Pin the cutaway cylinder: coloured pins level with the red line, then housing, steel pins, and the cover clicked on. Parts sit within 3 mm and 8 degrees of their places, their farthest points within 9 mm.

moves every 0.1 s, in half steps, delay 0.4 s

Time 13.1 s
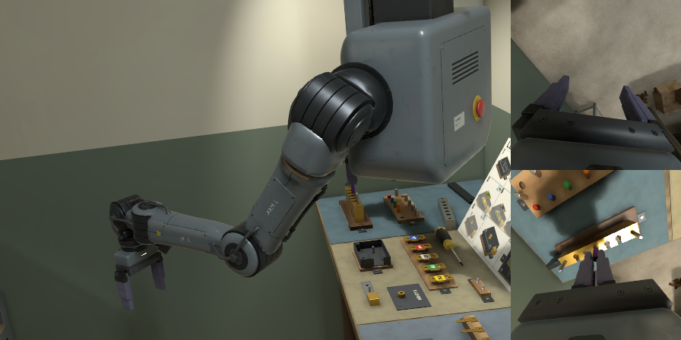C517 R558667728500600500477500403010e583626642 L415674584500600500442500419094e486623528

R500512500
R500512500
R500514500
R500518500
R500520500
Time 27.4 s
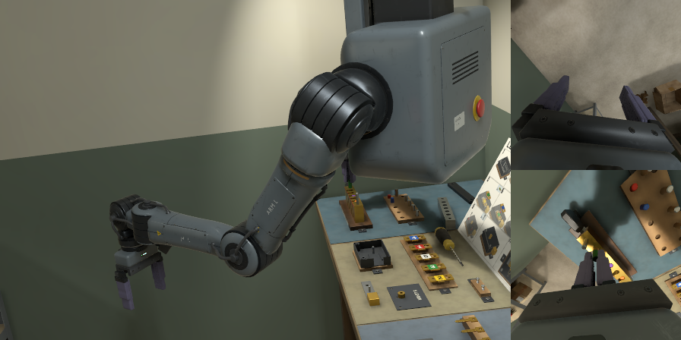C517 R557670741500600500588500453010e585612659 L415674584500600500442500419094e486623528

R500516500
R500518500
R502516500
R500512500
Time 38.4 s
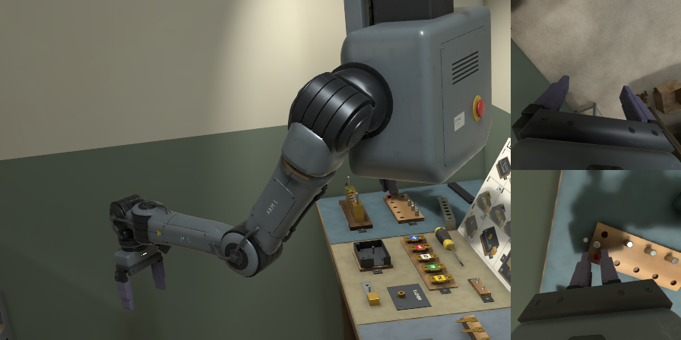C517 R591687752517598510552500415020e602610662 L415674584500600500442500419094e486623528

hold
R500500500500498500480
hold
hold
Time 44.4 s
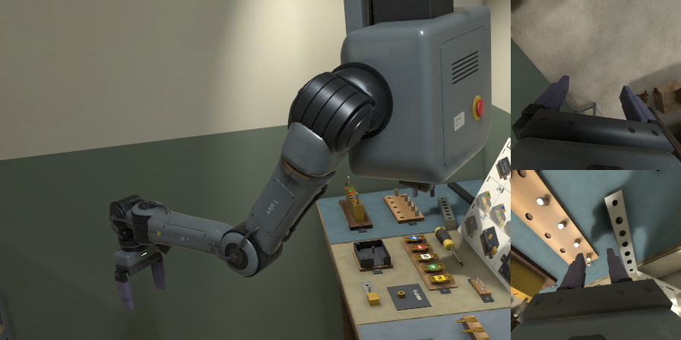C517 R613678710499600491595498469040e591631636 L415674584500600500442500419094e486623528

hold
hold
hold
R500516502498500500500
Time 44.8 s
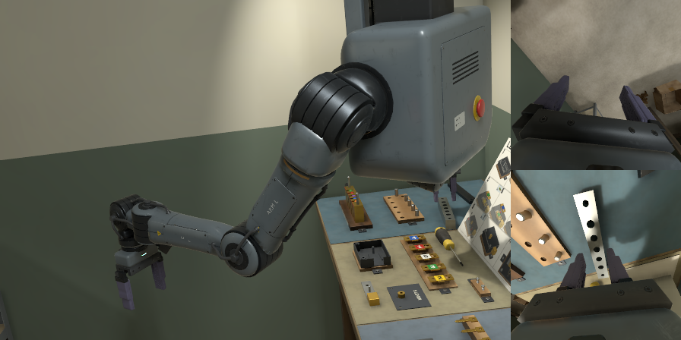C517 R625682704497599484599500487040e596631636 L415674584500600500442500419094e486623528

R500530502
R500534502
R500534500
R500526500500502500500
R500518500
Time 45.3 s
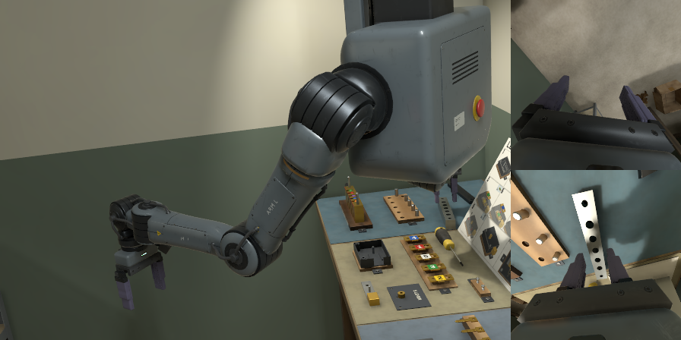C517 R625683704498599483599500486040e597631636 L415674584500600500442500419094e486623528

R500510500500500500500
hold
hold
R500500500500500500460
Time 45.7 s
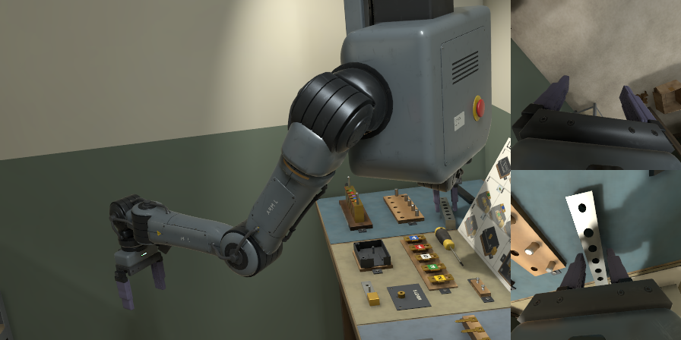C517 R625690704498598483599500486040e602632634 L415674584500600500442500419094e486623528

hold
hold
hold
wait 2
R500498502
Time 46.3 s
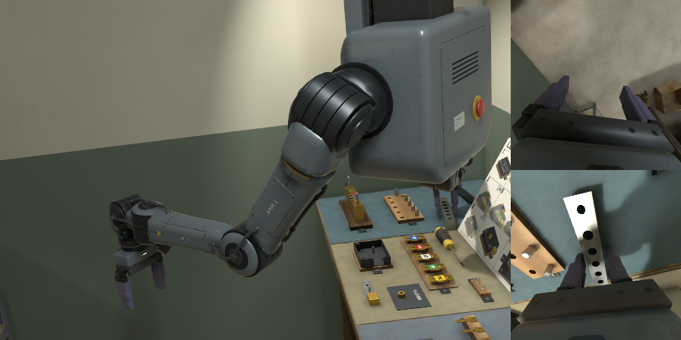C517 R625691704498598482599500486040e603632634 L415674584500600500442500419094e486623528

R500488502
R500478502
R494468505500510500500
R491464507500520500500
R489474509500528500500
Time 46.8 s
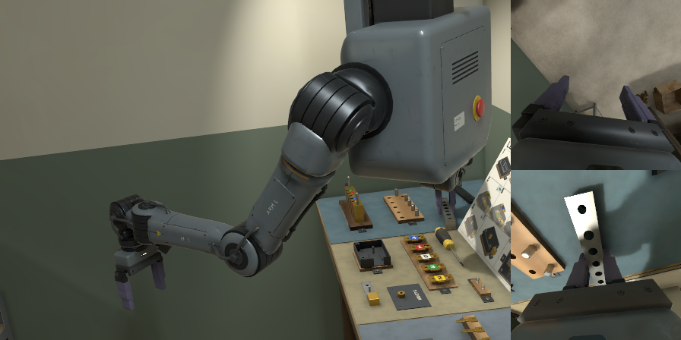C517 R625692704498598482599500486028e603632634 L415674584500600500442500419094e486623528

R489486509500534500500
R485490511500536500500
R477488516502536500500
R474486519502536500500
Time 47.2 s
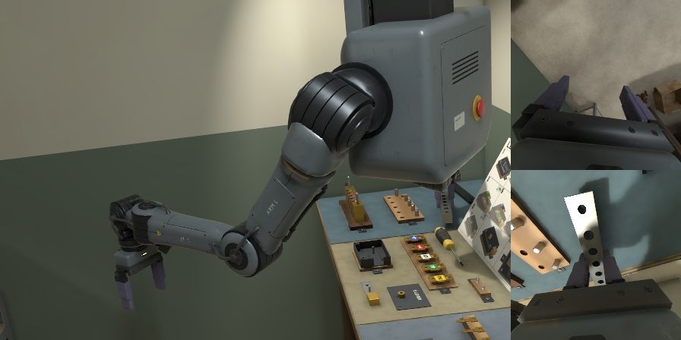C517 R624686705496598483598500478028e599631635 L415674584500600500442500419094e486623528

R476486518500536500500
R478486518500536500500
R478486518502536500500
R475488516502536502500
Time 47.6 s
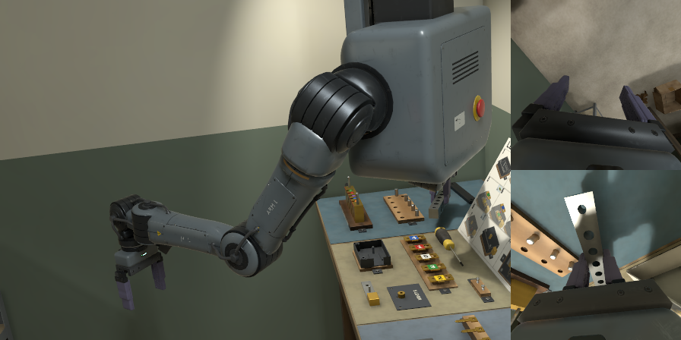C517 R620683708492599485588500453028e596631636 L415674584500600500442500419094e486623528

R475490516502536502500
R475490516502536502500
R477490516502536502500
R478490518502536502500
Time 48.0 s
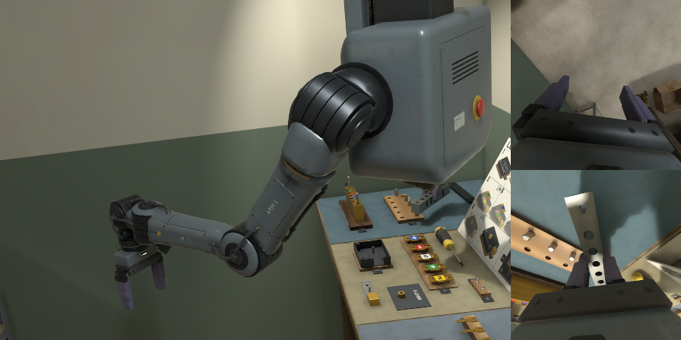C517 R615680711488599489571501430028e593631636 L415674584500600500442500419094e486623528

R478490518504536502500
R475490516504536502500
R475492514502536502500
R477490516504536502500
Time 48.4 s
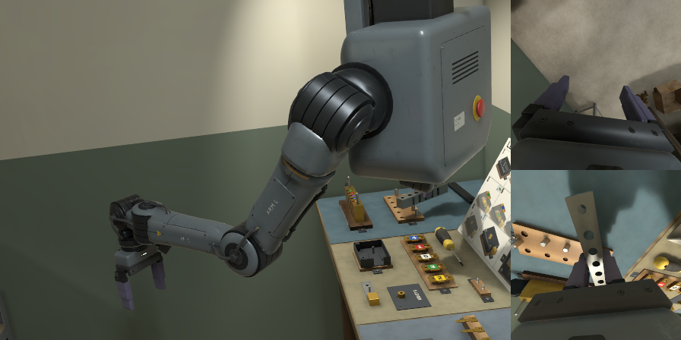C517 R609679715484599494548503412028e591631635 L415674584500600500442500419094e486623528

R478488518504534504500
R477488516504534504500
R478488518504536504500
R475490516504536504500
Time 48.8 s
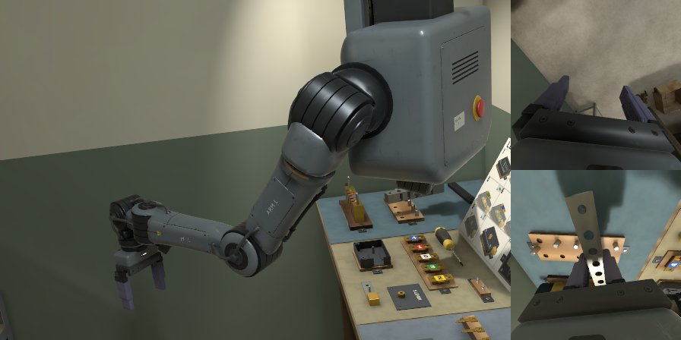C517 R604677718482598501521505402028e588632633 L415674584500600500442500419094e486623528

R475488516505536506500
R475488516505536506500
R477488516505534506500
R481490514505534506500
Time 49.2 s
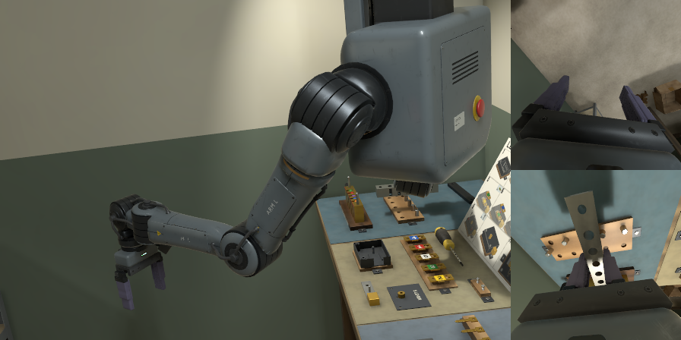C517 R598674723481598511490509401028e586633630 L415674584500600500442500419094e486623528

R485492511505536506500
R487492507505536506500
R487492507505534506500
R485490509505534508500
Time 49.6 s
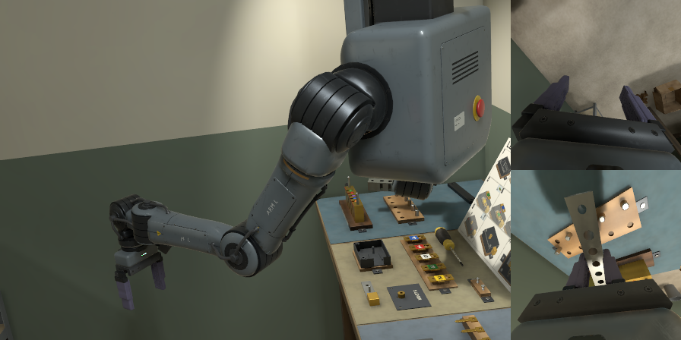C517 R592672726481596519463511408028e585634628 L415674584500600500442500419094e486623528

R481488510503536508500
R473486509501536508500
R467482507501534506500
R464478505501534506500
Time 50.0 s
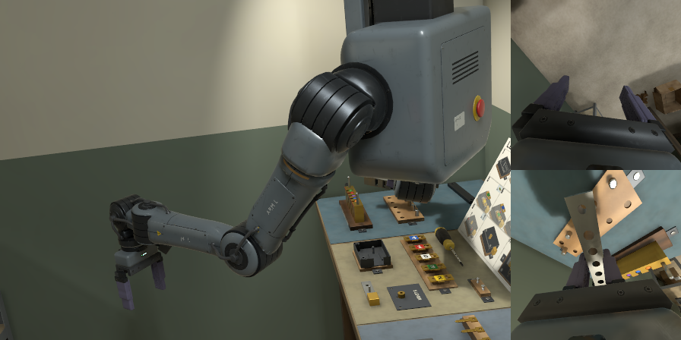C517 R590671727483595527441512420028e585635625 L415674584500600500442500419094e486623528

R464478503501536508500
R466478501499536508500
R470480497497534506500
R476482496494534505500
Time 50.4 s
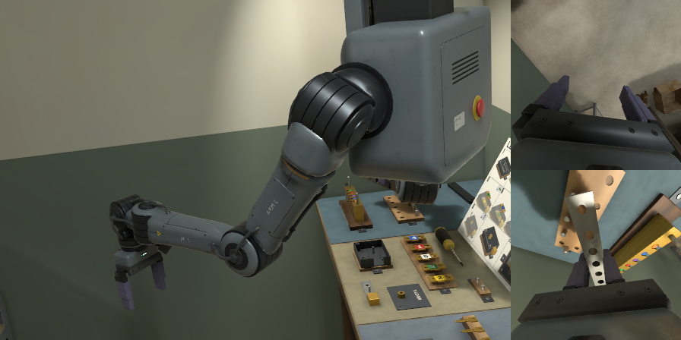C517 R584668729486594532421509440028e587636623 L415674584500600500442500419094e486623528

R478484498494536505500
R478486500492534505500
R476488498490532505500
R466488499488522501500
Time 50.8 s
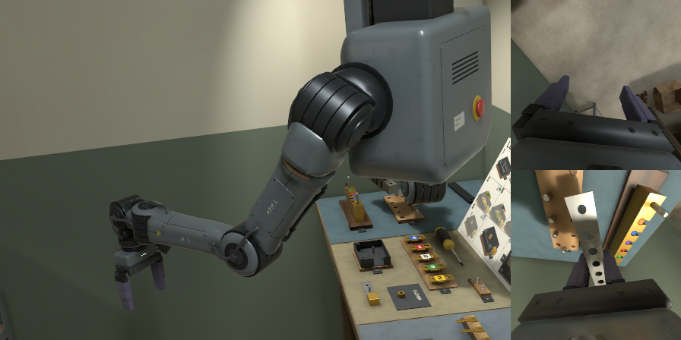C517 R576664729491594534407504464028e591636624 L415674584500600500442500419094e486623528

R456488500484510500500
R452492501484504500500
R452498502488502499500
R464510501492502499500
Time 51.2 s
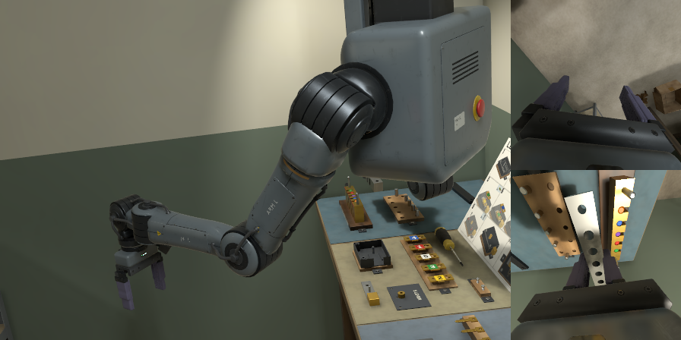C517 R571661728496595530400499491028e596634629 L415674584500600500442500419094e486623528

R480516500
R492510499
hold
hold
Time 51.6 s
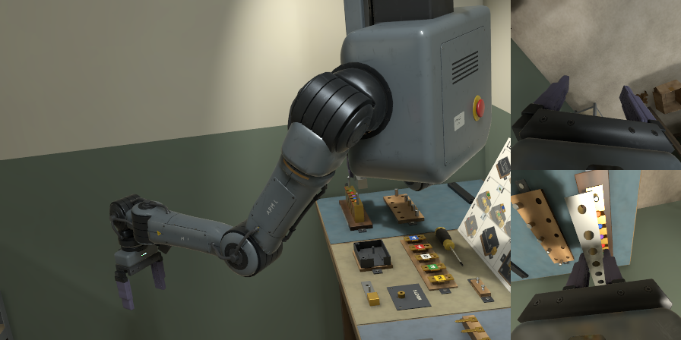C517 R561660728499598519400500496028e592630638 L415674584500600500442500419094e486623528

hold
hold
R500502500
R500506500500502500500
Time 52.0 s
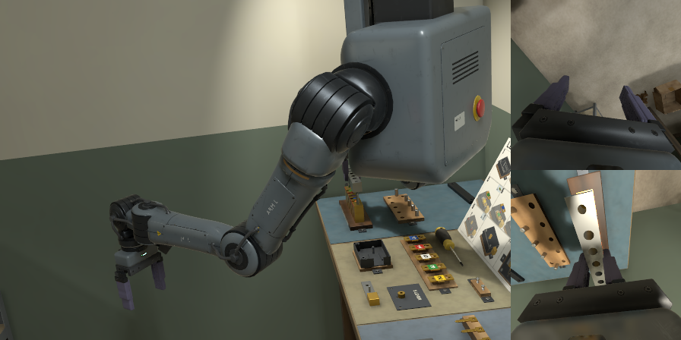C517 R558663728499598517400500497028e591630638 L415674584500600500442500419094e486623528

R500510498
R500510500
R500514500
R500518502
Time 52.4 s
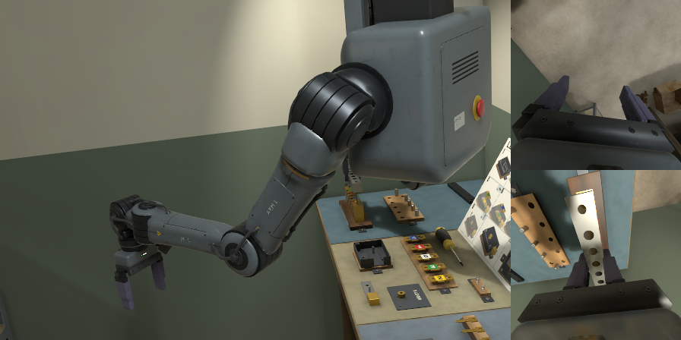C517 R558664728499598517400500497028e591630638 L415674584500600500442500419094e486623528

R500522502
R498522500
R500520500
R500518500
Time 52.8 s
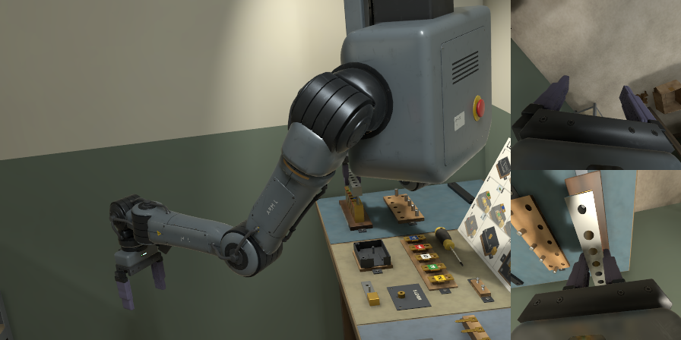C517 R558667728499598517400500498028e590630637 L415674584500600500442500419094e486623528

R500514500
R500508502
R500502502
R500500500
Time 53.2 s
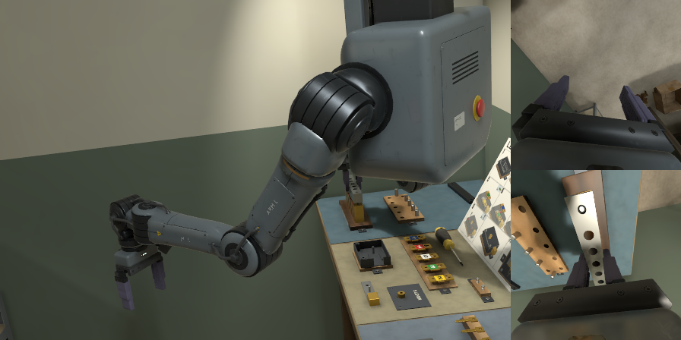C517 R558672728499598517400500498028e589631636 L415674584500600500442500419094e486623528

hold
hold
R500502500500500500510
hold
hold
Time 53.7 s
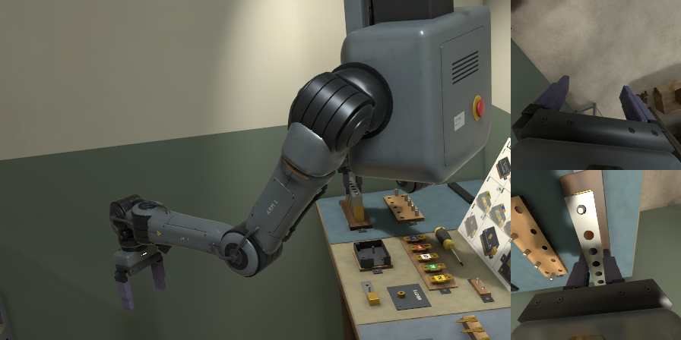C517 R558674728499598518400500498028e588631635 L415674584500600500442500419094e486623528

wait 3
R500490500
R500470500
R507458505500502500500
R517454512500504500500
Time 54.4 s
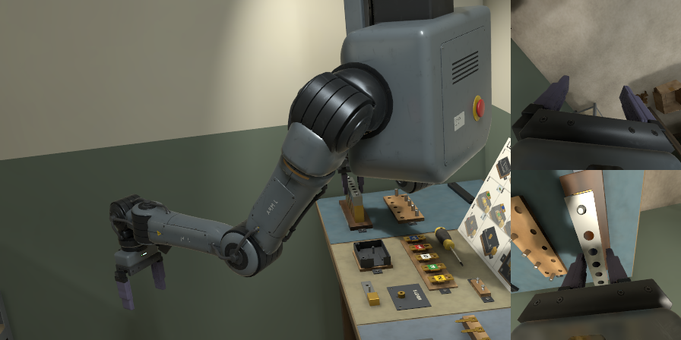C517 R558674728499598518400500498038e588631635 L415674584500600500442500419094e486623528

R536470525500508500500
R562498540500512500500
R577518551502514500500
R581524553502514498500
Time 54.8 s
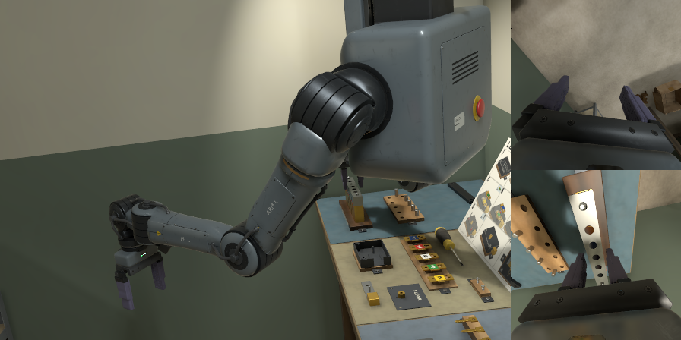C517 R558669728500598518400500498038e590630636 L415674584500600500442500419094e486623528

R581524555502514498500
R583522554502514500500
R581524553502514500500
R577526551502514500500
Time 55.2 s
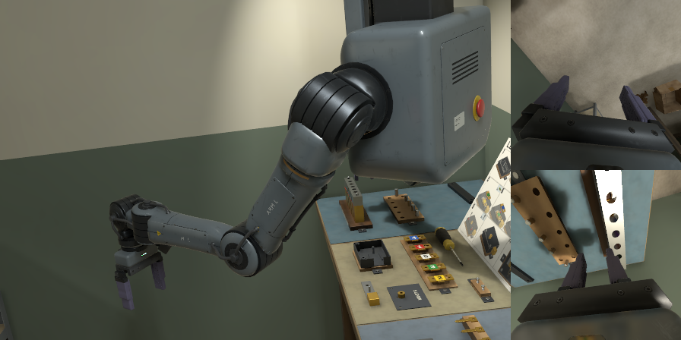C517 R571667737501598518400500506038e592628641 L415674584500600500442500419094e486623528

R558530539502512500500
R532538521
R511534507500504498500
R502516502
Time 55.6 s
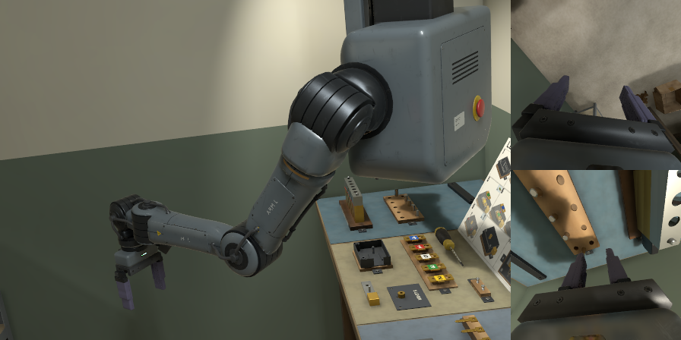C517 R589672749503598519402500517038e593622649 L415674584500600500442500419094e486623528

R500502500502500500500
hold
hold
R500514500
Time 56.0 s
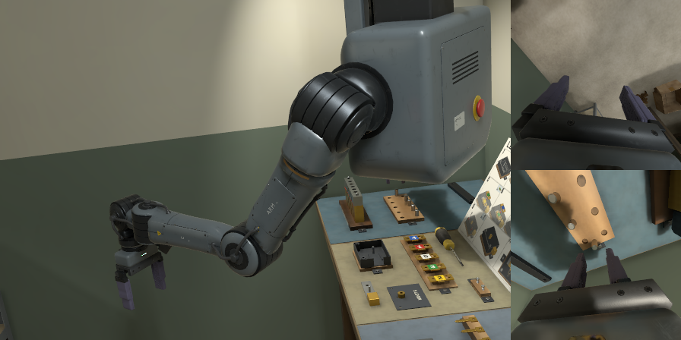C517 R597680755505598519403500523038e594617655 L415674584500600500442500419094e486623528

R500526500
R500528500
R500524500
R500514500
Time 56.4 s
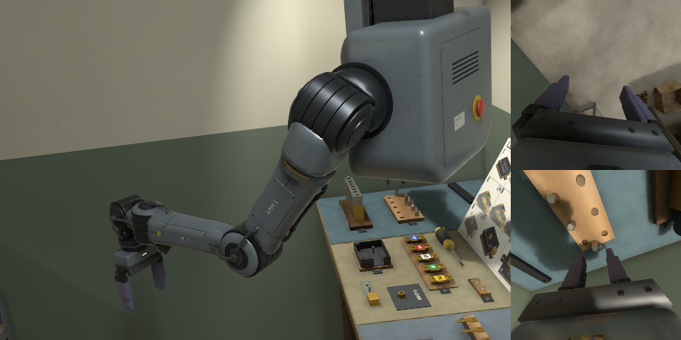C517 R597680755505598520403500523038e594618655 L415674584500600500442500419094e486623528

hold
hold
R500500500500498500462
hold
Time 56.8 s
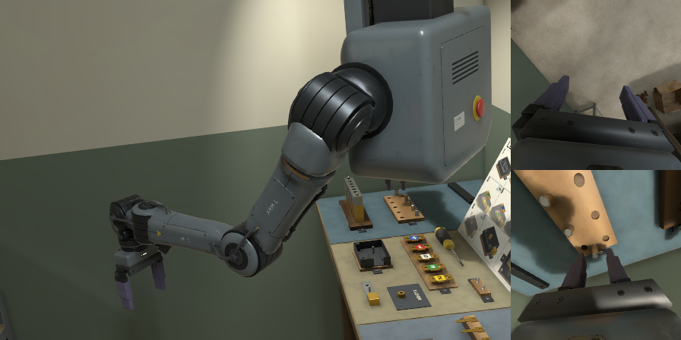C517 R597686755505598519403500523038e593617655 L415674584500600500442500419094e486623528

hold
hold
hold
hold
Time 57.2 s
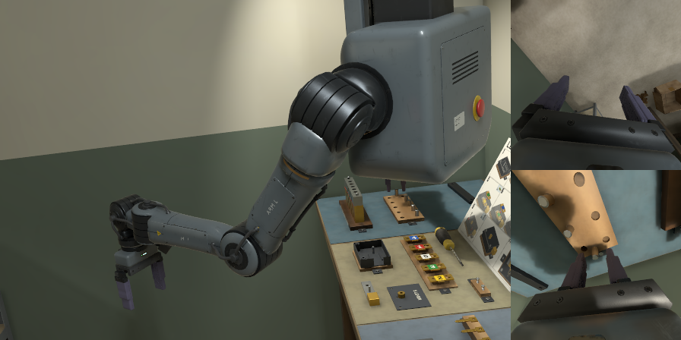C517 R597686755505598520403500523037e593617655 L415674584500600500442500419094e486623528

R500498500
R500490500
R498478498
R483464494
R464452485
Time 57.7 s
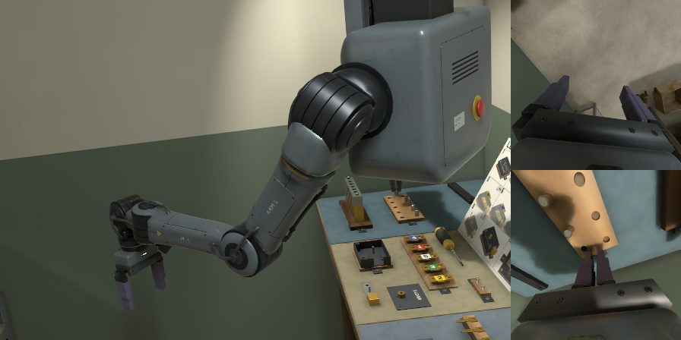C517 R597686755505598520403500523010e593617655 L415674584500600500442500419094e486623528

R441446475
R425444467
R420442465
R421444467
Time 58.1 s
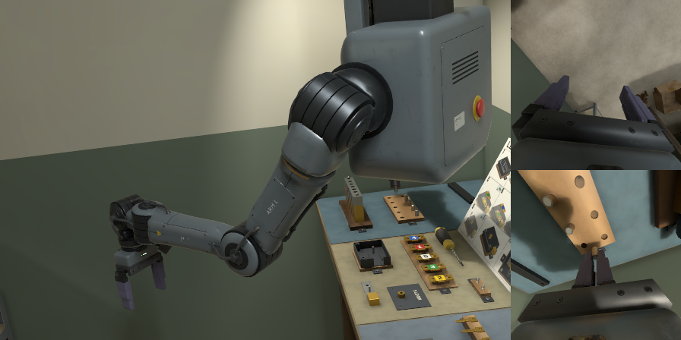C517 R596682754505598520403500523010e593618654 L415674584500600500442500419094e486623528

R415454474
R410468480
R419488490
R439506496
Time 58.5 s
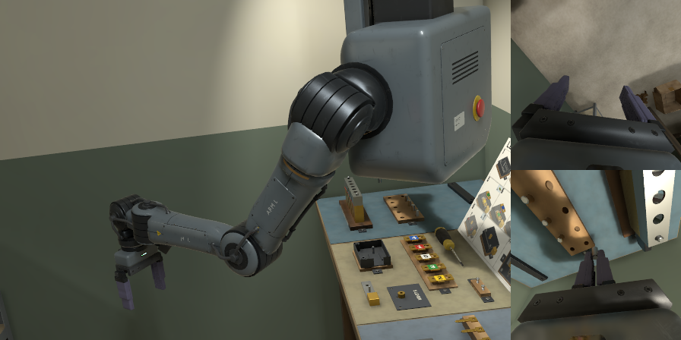C517 R581669747505598520403500523010e592623649 L415674584500600500442500419094e486623528

R468508499
hold
hold
hold
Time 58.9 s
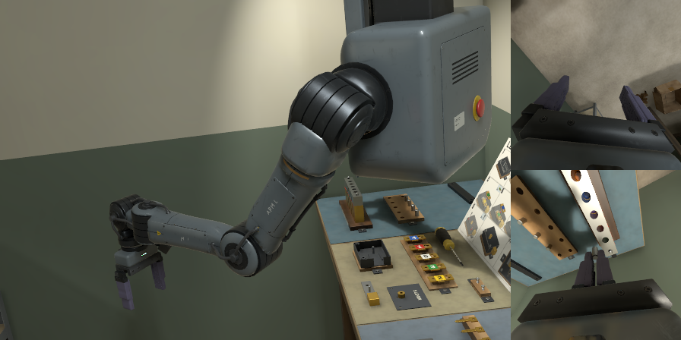C517 R562662742505598520403500523010e588622649 L415674584500600500442500419094e486623528

R500504498
R500510498
R500512498
R500512500
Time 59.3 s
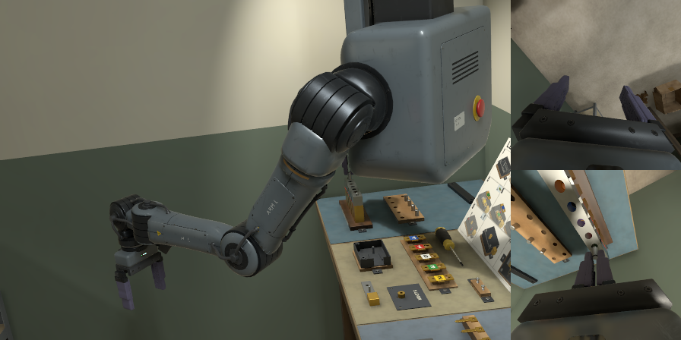C517 R558663742505598520403500523010e585621649 L415674584500600500442500419094e486623528

R500516500
R500520500
R500518500
R500510500
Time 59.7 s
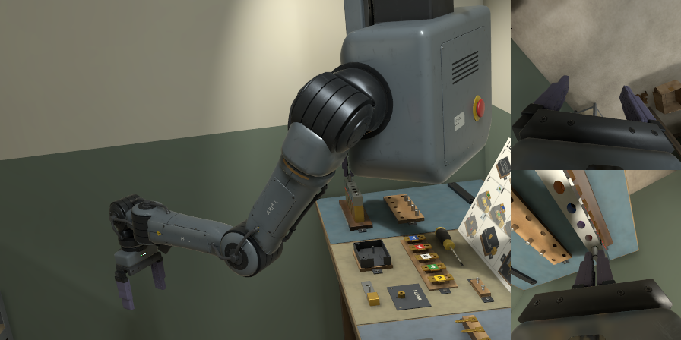C517 R558664742505598520403500523010e585622649 L415674584500600500442500419094e486623528

hold
hold
R500500500500500500511
hold
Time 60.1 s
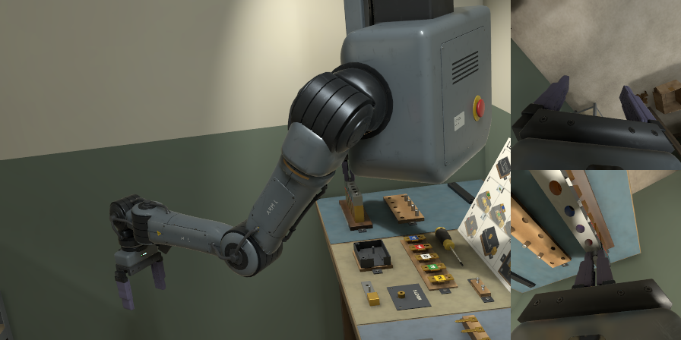C517 R558668742505598520403500523010e584622648 L415674584500600500442500419094e486623528

hold
hold
hold
hold
hold
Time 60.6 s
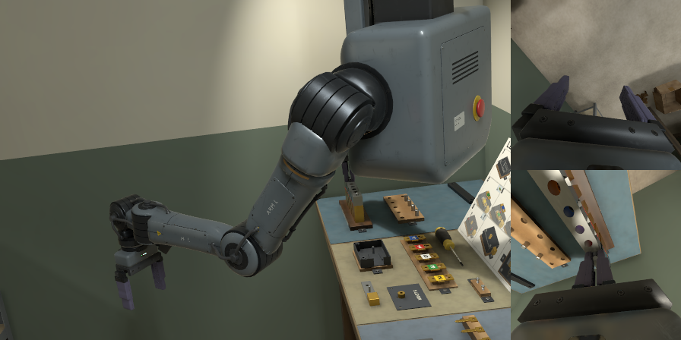C517 R558669742505598520403500523012e584622648 L415674584500600500442500419094e486623528

R500492500
R504482500
R520478502498504500500
R538480500494508503500
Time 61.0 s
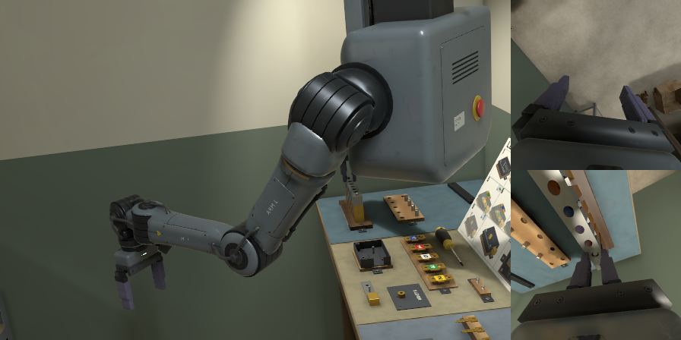C517 R558669742505598520403500523021e584622648 L415674584500600500442500419094e486623528

R562494500492510503500
R580508499492510503500
R582524496490512503500
R578534495490516505500
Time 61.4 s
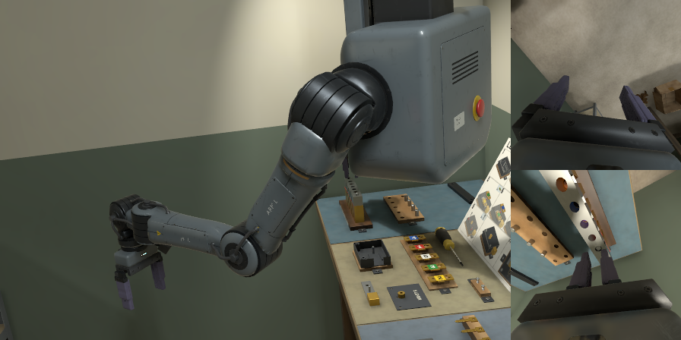C517 R561665742505598518403500525021e586622648 L415674584500600500442500419094e486623528

R578538495490516505500
R580540493490514503500
R580540493490512503500
R574540493490512503500
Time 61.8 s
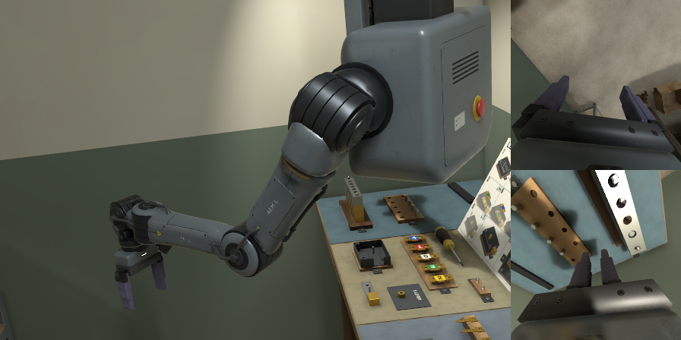C517 R578668742503599511406499533021e591622649 L415674584500600500442500419094e486623528

R556536495492510503500
R536530499496508502500
R516518500498504500500
hold
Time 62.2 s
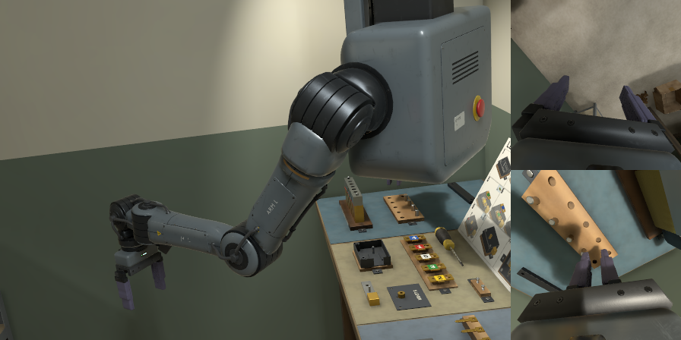C517 R595677741501600503410499543021e595622650 L415674584500600500442500419094e486623528

hold
hold
hold
hold
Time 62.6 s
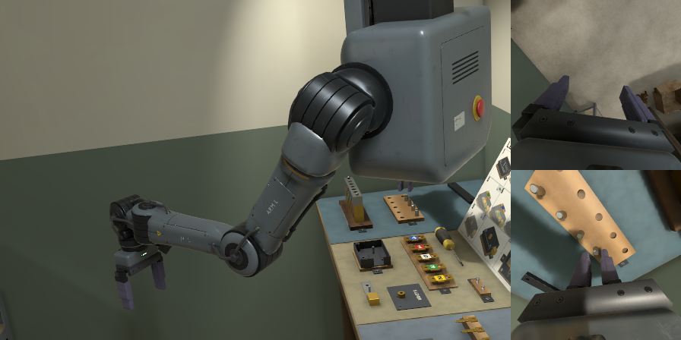C517 R602683740500600500412500548021e596620652 L415674584500600500442500419094e486623528

R500514500
R500526500
R498526498
R498522500
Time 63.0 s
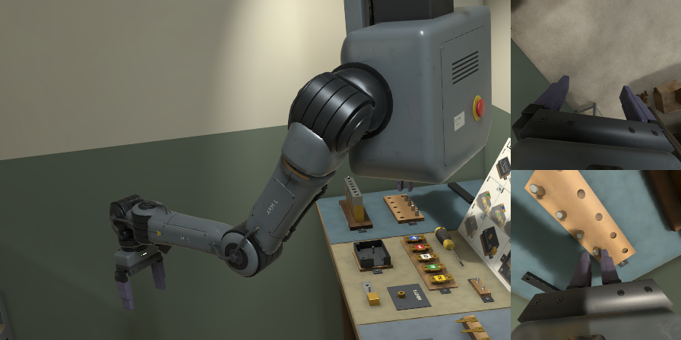C517 R602682740500600500412500548021e597620652 L415674584500600500442500419094e486623528

R500514500
hold
hold
hold
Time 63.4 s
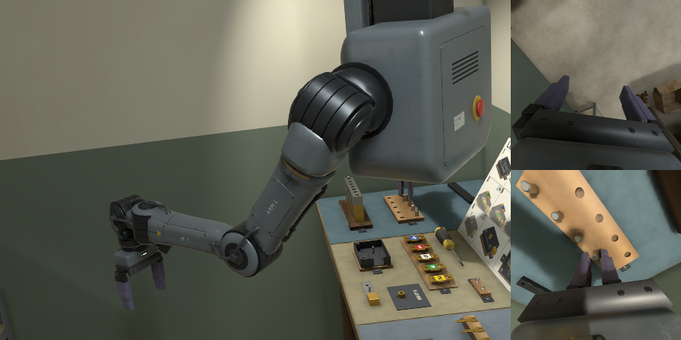C517 R602687740500600500412500547021e596620652 L415674584500600500442500419094e486623528

R498500500500500500479
hold
R500500500
hold
